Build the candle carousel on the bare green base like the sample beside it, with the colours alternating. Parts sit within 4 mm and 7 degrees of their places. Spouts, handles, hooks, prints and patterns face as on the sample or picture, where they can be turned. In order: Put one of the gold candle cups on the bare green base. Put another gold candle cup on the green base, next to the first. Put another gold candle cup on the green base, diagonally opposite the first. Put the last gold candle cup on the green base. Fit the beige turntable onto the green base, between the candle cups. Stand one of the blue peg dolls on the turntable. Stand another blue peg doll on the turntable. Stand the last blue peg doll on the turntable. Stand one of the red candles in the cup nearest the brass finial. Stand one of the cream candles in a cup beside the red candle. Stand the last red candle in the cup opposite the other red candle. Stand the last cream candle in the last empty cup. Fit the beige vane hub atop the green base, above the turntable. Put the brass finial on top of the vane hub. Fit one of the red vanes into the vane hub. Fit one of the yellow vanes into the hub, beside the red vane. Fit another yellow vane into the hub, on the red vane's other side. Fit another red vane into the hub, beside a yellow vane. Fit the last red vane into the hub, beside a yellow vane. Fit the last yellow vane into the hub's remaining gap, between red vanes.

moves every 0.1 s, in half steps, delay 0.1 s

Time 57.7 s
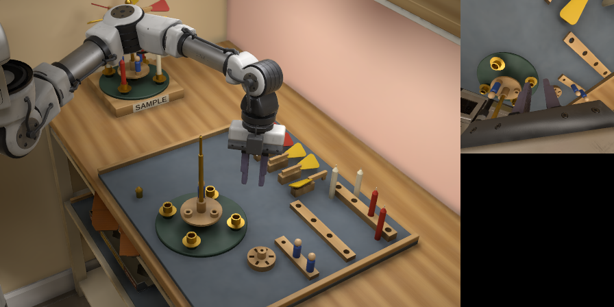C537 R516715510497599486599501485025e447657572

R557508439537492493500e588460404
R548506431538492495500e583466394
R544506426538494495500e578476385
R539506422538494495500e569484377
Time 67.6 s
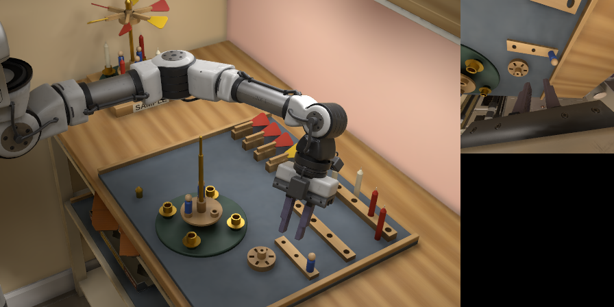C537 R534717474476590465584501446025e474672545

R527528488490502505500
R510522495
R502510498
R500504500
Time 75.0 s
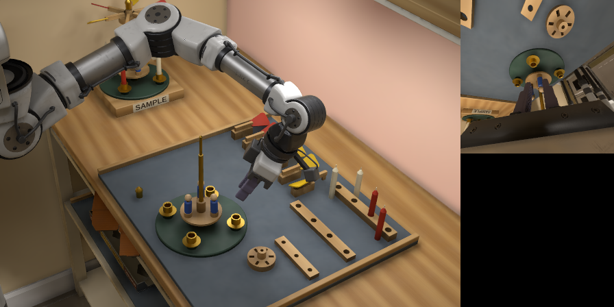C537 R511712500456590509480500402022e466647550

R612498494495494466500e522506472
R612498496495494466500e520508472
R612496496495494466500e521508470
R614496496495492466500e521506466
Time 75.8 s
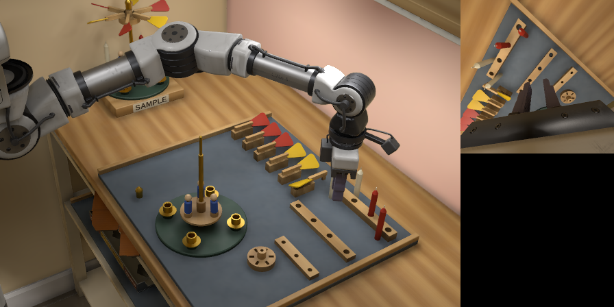C537 R560709498502600500490500401025e476651535

R604496495497494468500e520516452
R574510497498494476500
R540524500501496486500
R516524501
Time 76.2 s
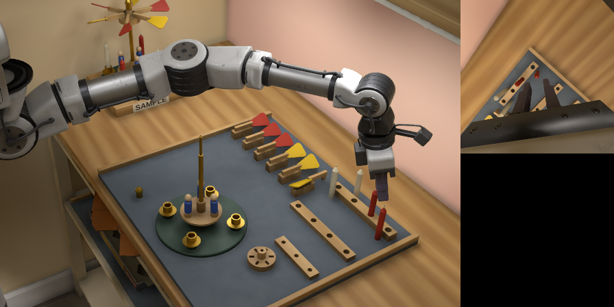C537 R580709497523597498494500400025e481655525

R506512501
hold
hold
hold
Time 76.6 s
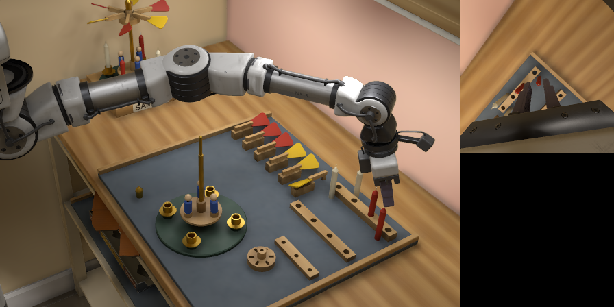C537 R583712497526597499495500400025e482657524

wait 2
R500518498
R500536498498502498500
R500548500
R500548500500500500500
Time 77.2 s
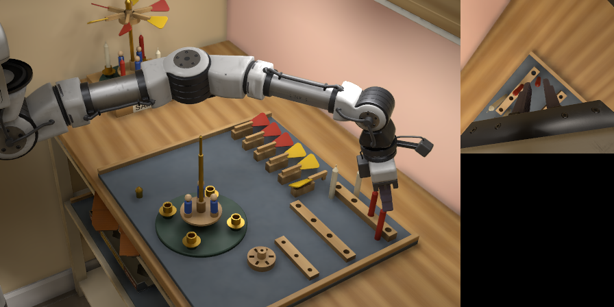C537 R583717497526596498494500400025e482660526

R500540500
R500526500e500506500
R500514500
hold
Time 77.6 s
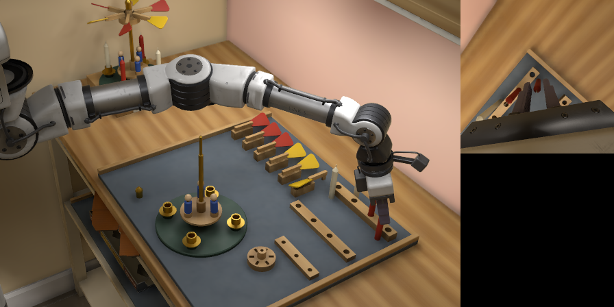C537 R583725497526597498494500400025e482663526

hold
R500500500500500500475
hold
hold
hold
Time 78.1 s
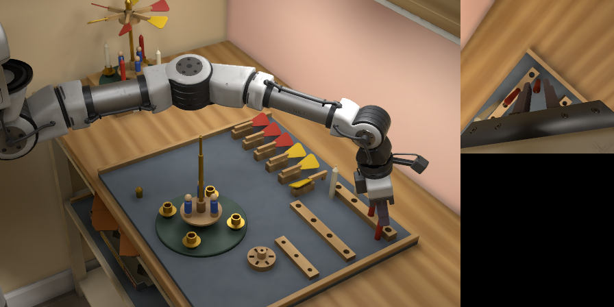C537 R583725497526597498494500400025e482663526

hold
hold
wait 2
R500484502
R498464502
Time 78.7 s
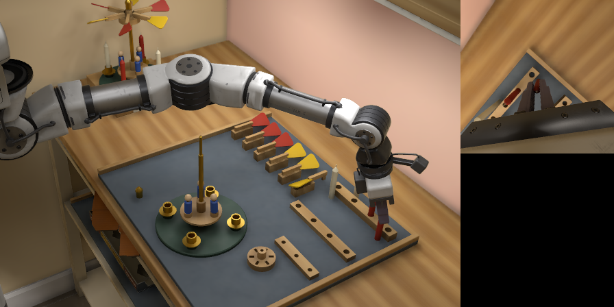C537 R583725497526597498494500400012e482663526

R486448505500504500500
R471446513500512500500
R442464527500524500500e459462582
R415484538500534500500e441466608
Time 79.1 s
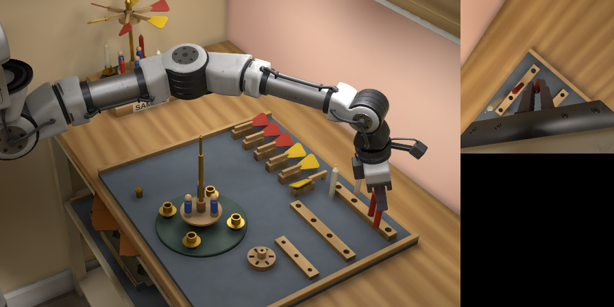C537 R580716498526596497490500401012e480657530

R402494545500538500500e434478610
R400496545500538502500e427486601
R401496543500538502500e426490589
R401496543500540502500e425492579
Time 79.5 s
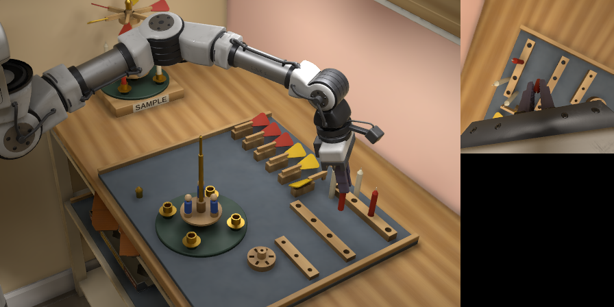C537 R560713507525596491464501407012e465651554

R402496545498540502500e422498573
R402496545498538502500e418506570
R399498543500538502500e417506562
R399496543500540500500e416506554
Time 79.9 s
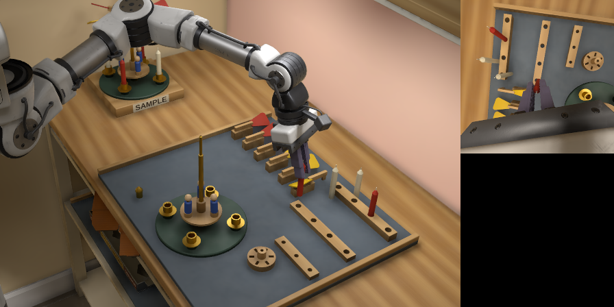C537 R538712517521596484439500421012e448651570

R399496541500540500500e410508550
R397496537500540502500e413510542
R396496525500540502500e415512536
R393496514498540502500e416512530
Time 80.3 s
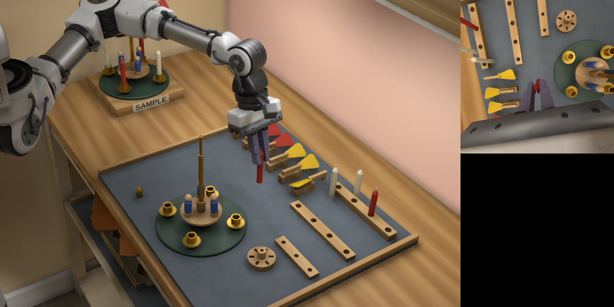C537 R516711525516597479419501442012e428652581

R391494498498540502500e422510523
R394494479500538502500e431510518
R400496459500536500500e447506511
R405498446500534502500e463506507
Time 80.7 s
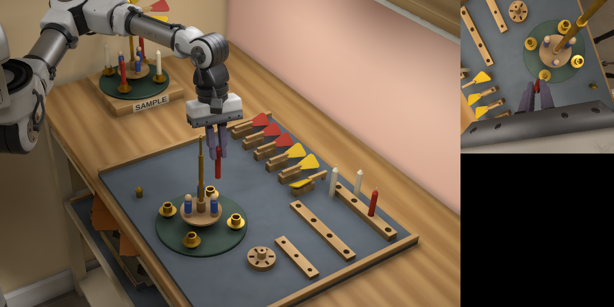C537 R493709525509597476405501468012e411654586

R410498440500530502500e474502504
R418500439498528502500e484500501
R440512455498520500500
R465524473498512500500
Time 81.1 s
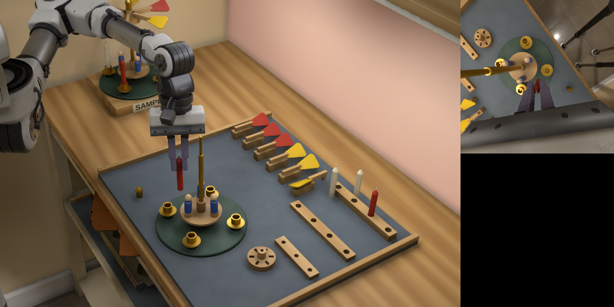C537 R473709513503597475400500490012e404654587

R487520489
R498512496
hold
hold
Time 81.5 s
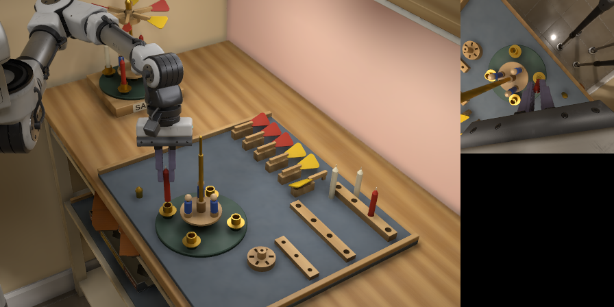C537 R469713509501596474400500496012e404657588

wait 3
R500502500
R500506496502500502500
R500510496
R500510498
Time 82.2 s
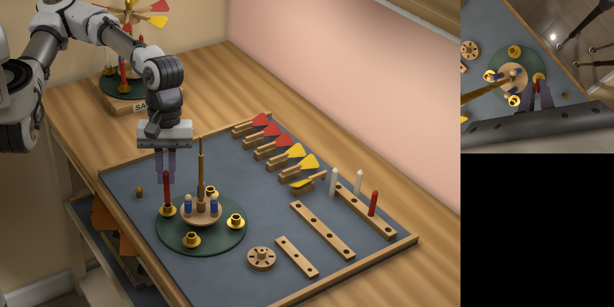C537 R469714509501597475400500496012e405657588

R500510498
R500512498
R500512500
R500512500
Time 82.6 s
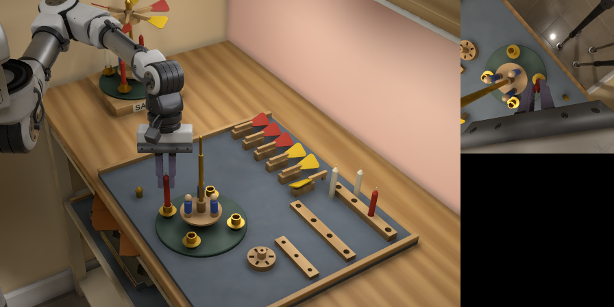C537 R469716508501597475400500496012e406658588

R500514500
R500514500
R500516500
R500518500
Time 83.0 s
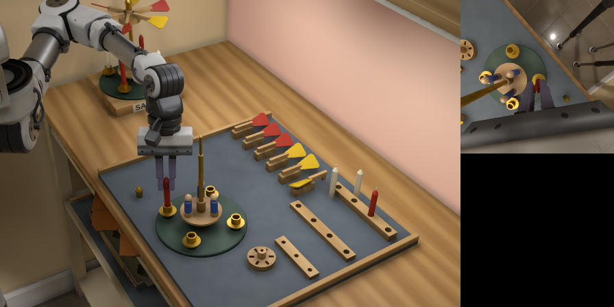C537 R469718508501597474400500496012e406659588

R500514500
R500510500
Re500496500
hold
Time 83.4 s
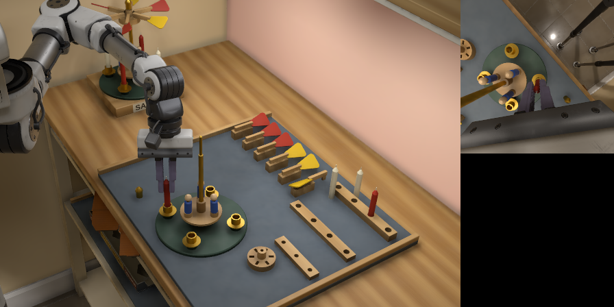C537 R469719508501597474400500495012e406659588

hold
R500504500
R500502500500500500510
hold
hold
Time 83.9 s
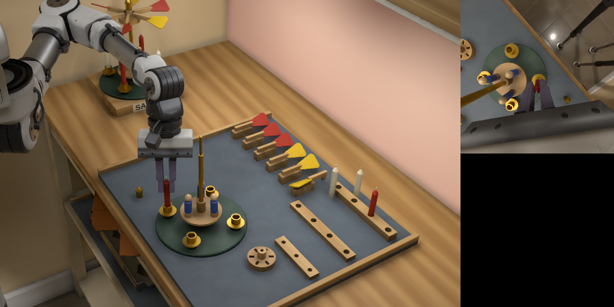C537 R469719508501597474400500495012e406659588

hold
R500500500
hold
R500496502
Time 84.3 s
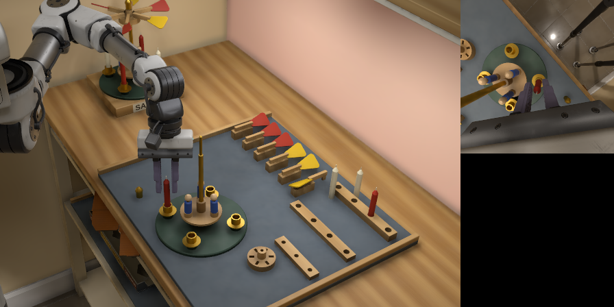C537 R469719508501597474400500496022e406659588

R500484500
R500468500
R500458500
R502454502e496476496
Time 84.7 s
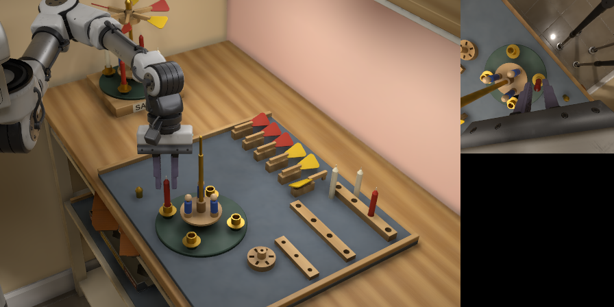C537 R469716508501597474400500495022e405657588

R517452514e501474494
R535456531502498500500
R555476549506496499500
R572496560508496501500e530494495
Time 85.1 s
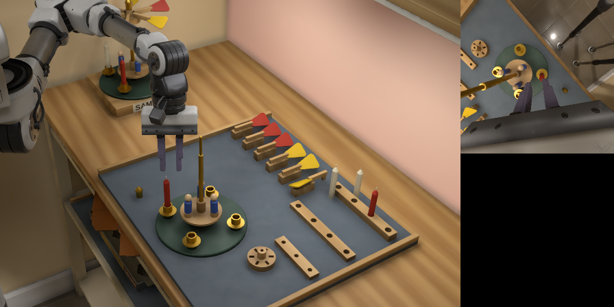C537 R472705512501597475400500495022e405653587

R585504557508496501500e545492492
R592506546508496499500e559492487
R597506533508494499500e571494482
R601506525508494499503e580494475
